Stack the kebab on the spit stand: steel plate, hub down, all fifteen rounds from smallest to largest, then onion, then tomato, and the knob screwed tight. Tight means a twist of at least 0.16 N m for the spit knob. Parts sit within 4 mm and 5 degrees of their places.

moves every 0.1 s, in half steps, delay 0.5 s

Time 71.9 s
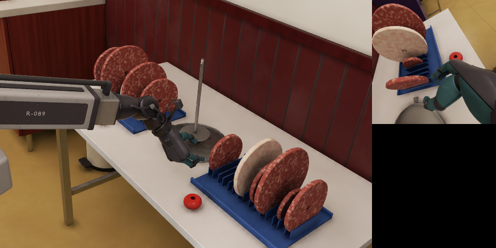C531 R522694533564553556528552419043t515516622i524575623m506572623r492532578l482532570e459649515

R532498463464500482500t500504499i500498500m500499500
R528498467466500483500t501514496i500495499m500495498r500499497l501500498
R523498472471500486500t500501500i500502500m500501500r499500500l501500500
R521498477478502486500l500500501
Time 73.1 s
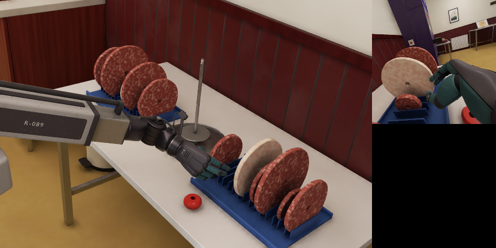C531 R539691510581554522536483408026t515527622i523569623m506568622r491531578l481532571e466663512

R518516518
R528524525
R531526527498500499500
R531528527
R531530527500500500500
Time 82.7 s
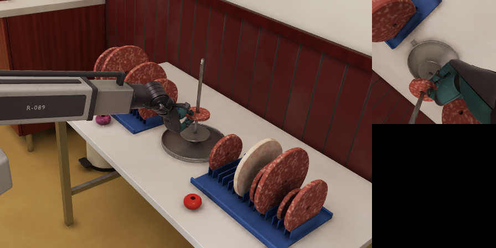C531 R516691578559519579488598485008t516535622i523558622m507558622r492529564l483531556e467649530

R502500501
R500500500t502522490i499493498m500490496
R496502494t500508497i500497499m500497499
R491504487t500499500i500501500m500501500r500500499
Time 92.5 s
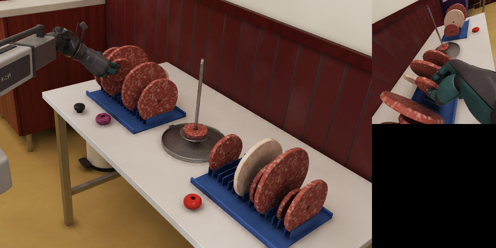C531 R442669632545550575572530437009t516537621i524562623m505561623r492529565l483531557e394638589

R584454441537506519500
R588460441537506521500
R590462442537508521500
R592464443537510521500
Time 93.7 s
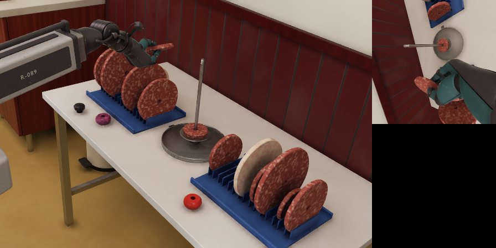C531 R485635594544500590537591482009t516537621i523561622m507561623r492529564l483531556e432614538

R562496475522508514500
R541500485513506509500t502522490i499486496m498483492
R522500491507502504500
R513500496504502502500
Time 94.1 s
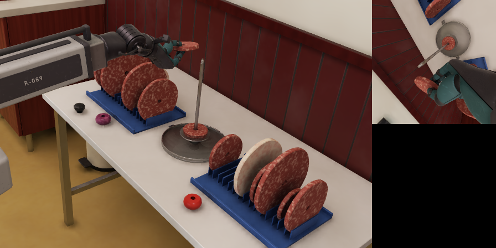C531 R503630585551487585524597501009t516537621i523561622m507561623r492529564l483531556e449613528

hold
hold
hold
hold
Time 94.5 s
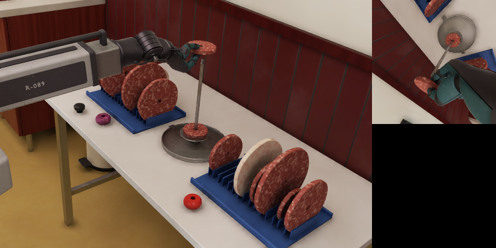C531 R517629579558479579514598516009t516537621i523561622m508561623r492529564l483531556e460614523

hold
R501502503
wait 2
Rm497482491
hold
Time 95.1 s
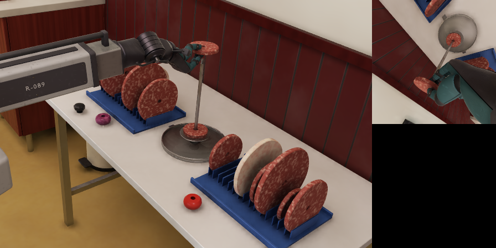C531 R518629578559478578513598517009t516536621i524561622m508561623r492529564l483531556e461614522

R500502500502500501500
R503512499504500502500
R504522497506500501500
R504528497
R502528496504498502500
R501524498
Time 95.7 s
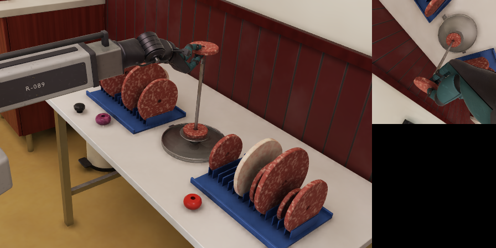C531 R518629578559478578513598517009t516536621i524561622m508561623r492529564l483531556e461614522

R502522501t503522490m497482490
R502520501
R502522501
R502532501
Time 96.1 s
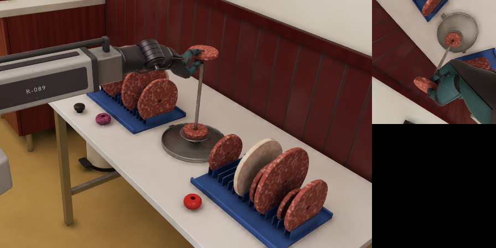C531 R518633578559476577513597520009t516536621i524561622m508561623r492529564l483531556e461618521

R502544501
R500562500
R500582500
R502594501
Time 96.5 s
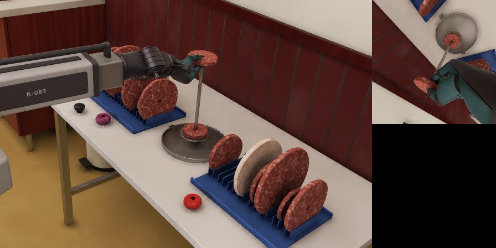C531 R518638578558476578512597521009t516536621i524561622m508560622r492529564l483531556e462622521

R502596501
R500596500
R500594500
R500592500494500504500
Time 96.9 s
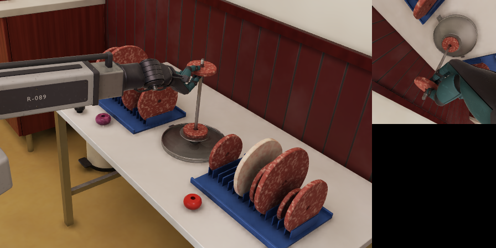C531 R518646578558476578512597521009t516536621i524561622m508560622r492529564l483531556e462630521

R500590500489500508500
R500580500485500512500
R502568501484500514500
R502548501488500510500
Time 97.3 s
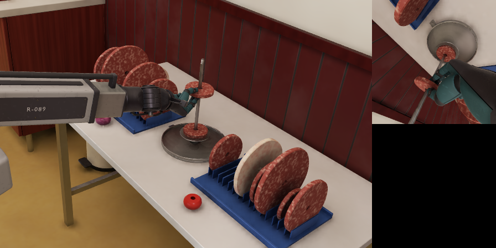C531 R518669577558476577512597521009t516536621i524561622m508560622r492529564l483531556e462646521

R500534500493500505500
R500518500
hold
hold
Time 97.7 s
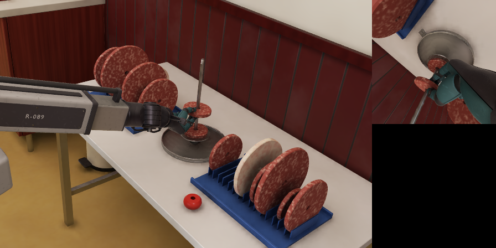C531 R518687577559485579507599514009t516536621i524561622m508560622r492529564l483531556e464658522

hold
R498506499493500505500t501511496i499493498m498491496r500500499
R496512496485498512500t500499500i500501500m500501500r500501500
R495512493477498520500r499500500
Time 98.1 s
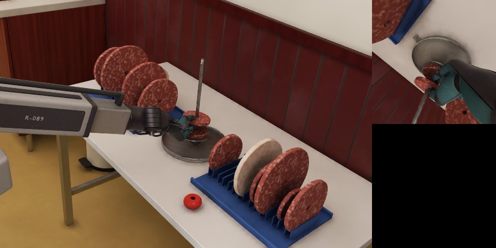C531 R518693577560490580503599510009t516536621i524561622m508560622r492529564l483531556e465662523

R494512490471500521500i500501500r499500500
R493508487473500518500t500499500i500501500m500501500r500500499
R491506487480500512500i500501500r500500499
R489506486489500508500t500495500i500505500m500505500r501500500l500500501
R489508486t500493500i500506500m499507499r500501506l499500505
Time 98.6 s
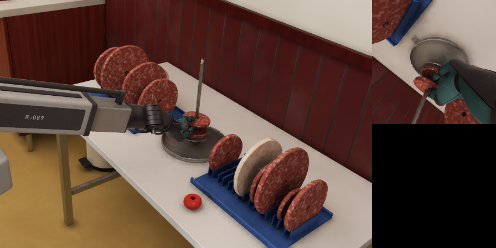C531 R518695577559497580499600504011t516535621i524561623m507560622r492529564l483531556e466660524

R488510483t499494500i500506500r499501507
R487508482r499501505l500501509
R486504479i499500500m499500500r499502507l500501507
R485502472m499499501r500501506
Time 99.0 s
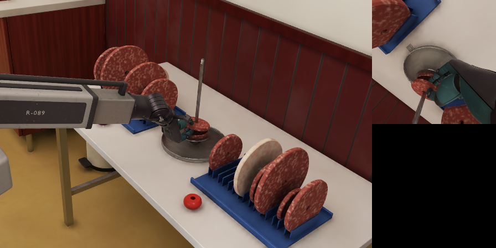C531 R516697574558518579487598487014t516534621i524563623m508563623r492529565l483531556e468654526

R490500445496496496500l499501504
R498500420490490488500r500500502l500501504
R514500402485484481500l500501504
R530500396480480477500
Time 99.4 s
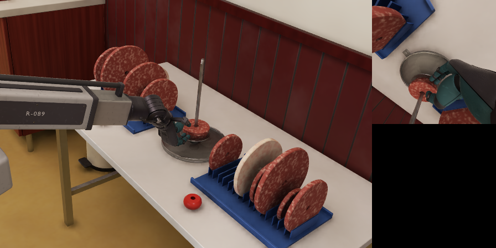C531 R513699570558520579486598485027t516528621i524570623m507570622r492530571l482531562e465654523

R540500395480480474500
R544498395480480474500
R546498396480482474500
R548498397478482473500
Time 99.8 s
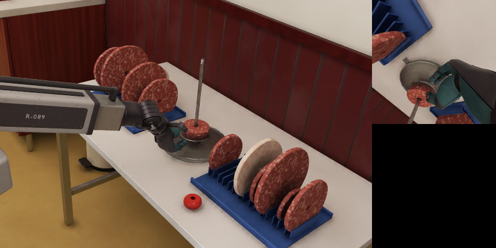C531 R511699559556521580490598482027t515527621i523569623m506569623r492531577l482532568e462654514

R550498397476482472500
R550498397476482472500
R550500397476482472500
R551500400474482471500
